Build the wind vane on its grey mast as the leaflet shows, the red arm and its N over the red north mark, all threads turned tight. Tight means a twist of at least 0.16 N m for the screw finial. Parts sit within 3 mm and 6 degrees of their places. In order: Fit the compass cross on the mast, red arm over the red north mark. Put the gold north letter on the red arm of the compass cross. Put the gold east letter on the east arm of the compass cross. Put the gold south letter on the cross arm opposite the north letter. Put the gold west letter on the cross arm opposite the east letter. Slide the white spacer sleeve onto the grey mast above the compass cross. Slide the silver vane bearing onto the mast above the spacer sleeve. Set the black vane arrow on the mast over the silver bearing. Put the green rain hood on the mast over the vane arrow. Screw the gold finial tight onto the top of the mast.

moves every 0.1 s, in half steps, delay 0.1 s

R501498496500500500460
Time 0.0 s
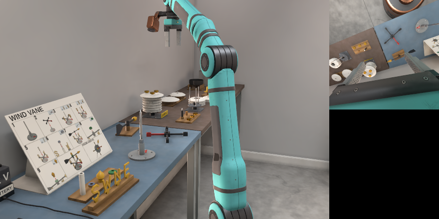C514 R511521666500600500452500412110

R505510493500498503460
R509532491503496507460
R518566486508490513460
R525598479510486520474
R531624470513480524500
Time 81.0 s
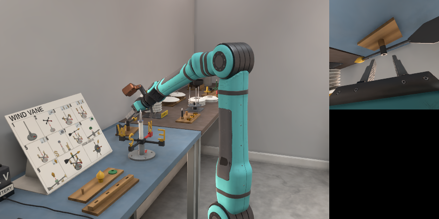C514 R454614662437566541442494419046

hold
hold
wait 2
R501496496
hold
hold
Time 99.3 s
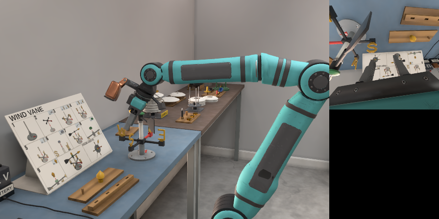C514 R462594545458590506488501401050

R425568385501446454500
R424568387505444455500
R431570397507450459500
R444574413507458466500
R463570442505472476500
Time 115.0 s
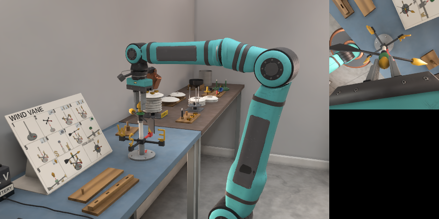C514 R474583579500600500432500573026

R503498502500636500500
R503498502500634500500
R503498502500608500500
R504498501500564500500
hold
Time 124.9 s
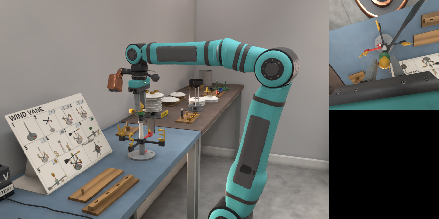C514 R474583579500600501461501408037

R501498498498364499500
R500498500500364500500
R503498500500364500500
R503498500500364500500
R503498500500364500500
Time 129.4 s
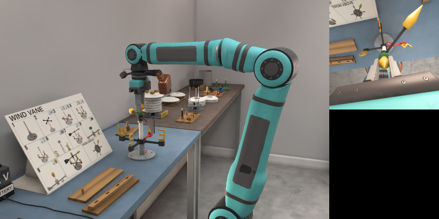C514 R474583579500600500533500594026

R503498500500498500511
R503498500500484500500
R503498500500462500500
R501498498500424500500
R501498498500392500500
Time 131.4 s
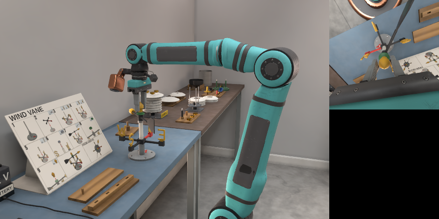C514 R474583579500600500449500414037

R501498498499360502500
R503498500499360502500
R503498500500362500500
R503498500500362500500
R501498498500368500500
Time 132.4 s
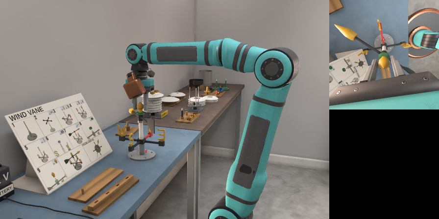C514 R474583579500600500594500467037

R503498500500518500463
R503498500500538500500
R501498498500576500500
R501498498500608500500
R501498498500630500500
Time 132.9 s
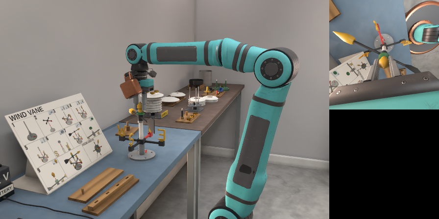C514 R474583579500600500587500450026

R501498498500638500500
R501498498500640500500
R503500500500640500500
R503500500500640500500
R503500500500640500500
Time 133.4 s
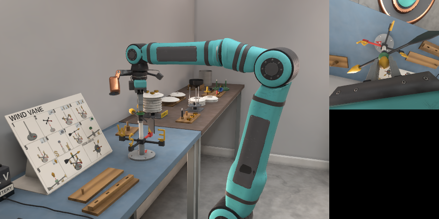C514 R474583579500600500505500400026

R503500500500640500500
R501500498500640500500
R501500498500640500500
R501500498500640500500
R503500500500640500500
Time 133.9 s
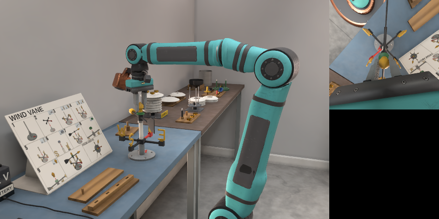C514 R474583579500600500416500445026

R503500500500640500500
R503500500500638500500
R503500500500638500500
R503500500500640500500
R503500500500640500500
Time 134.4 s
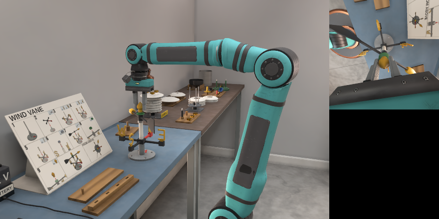C514 R474583579500600500410500544026

R503500500500640500500
R503500500500640500500
R501500498500636500500
R501498498500598500500
hold
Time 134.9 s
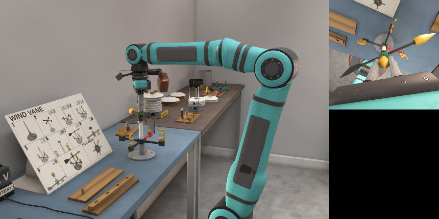C514 R474583579500600500490500599027

hold
hold
hold
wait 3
R501498498500502500524
hold
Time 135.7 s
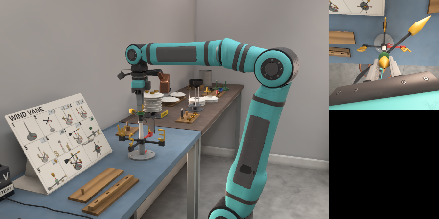C514 R474583579500600500512500599026

hold
R502498501500502500500
R503488500
R503468500
R501446498
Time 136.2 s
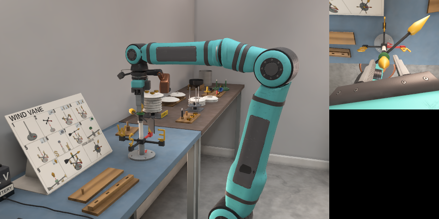C514 R474583580500600500513500599050

R501428498
R500420490502500504500
R500412476506500512500
R499412453515500523500
R500416428524500535500
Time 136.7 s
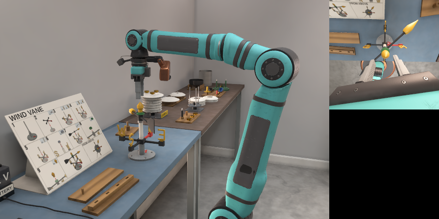C514 R474567577497600502513498599050

R501424417529500543500
R501432417529500543500
R500446431523500536500
R499460450516498526500
R500476468510498517500
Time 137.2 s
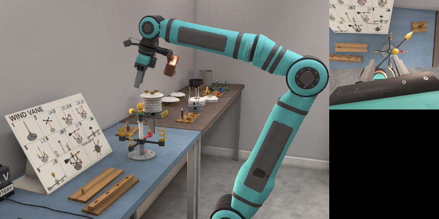C514 R474553562470593521516483597050

hold
hold
hold
R500498500
hold
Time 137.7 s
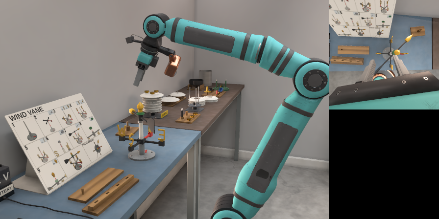C514 R474551559465591523516481597050

hold
hold
R500500500
hold
hold
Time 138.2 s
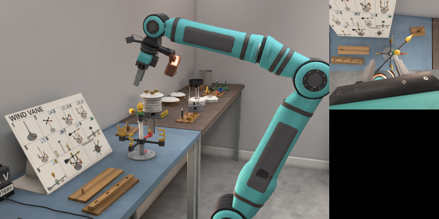C514 R473551559465591523516481597050

hold
hold
hold
hold
hold
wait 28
done
